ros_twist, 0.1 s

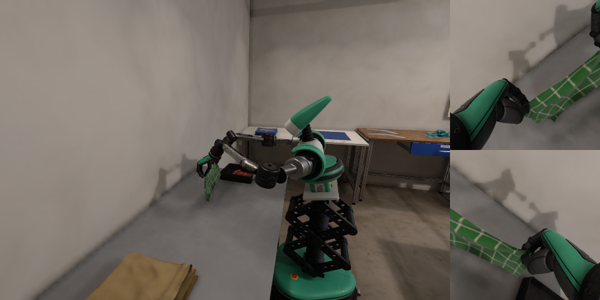R 645 106 163, 1 1 -100, 99 11 1, 0, tips 15 48 121, 21 59 125, 4 57 124, -12 53 122, -28 55 109. L 609 326 175, 2 1 -100, -99 -10 -2, 0, tips 16 -49 121, 17 -61 126, 4 -55 124, -13 -52 122, -27 -53 110. Base. Camera 23 1377 681, 38 -88 -29, -92 -40 -1

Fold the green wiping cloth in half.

right_twist: {linear: {x: -0.016, y: -0.009, z: -0.028}, angular: {x: 0.00, y: 0.00, z: 0.00}}
right_gripper: {position: 0.000}
right_thumb: {thumb_x: 0.000, thumb_y: 0.000, thumb_z: 0.000}
right_index: {index_x: 0.000, index_y: 0.000, index_z: 0.000}
right_middle: {middle_x: 0.000, middle_y: 0.000, middle_z: 0.000}
right_ring: {ring_x: 0.000, ring_y: 0.000, ring_z: 0.000}
right_little: {little_x: 0.000, little_y: 0.000, little_z: 0.000}
left_twist: {linear: {x: -0.036, y: -0.012, z: -0.042}, angular: {x: 0.00, y: -0.02, z: 0.05}}
left_gripper: {position: 0.000}
left_thumb: {thumb_x: 0.000, thumb_y: 0.000, thumb_z: 0.000}
left_index: {index_x: 0.000, index_y: 0.000, index_z: 0.000}
left_middle: {middle_x: 0.000, middle_y: 0.000, middle_z: 0.000}
left_ring: {ring_x: 0.000, ring_y: 0.000, ring_z: 0.000}
left_little: {little_x: 0.000, little_y: 0.000, little_z: 0.000}
cmd_vel: {linear: {x: 0.000, y: 0.000}, angular: {z: 0.00}}
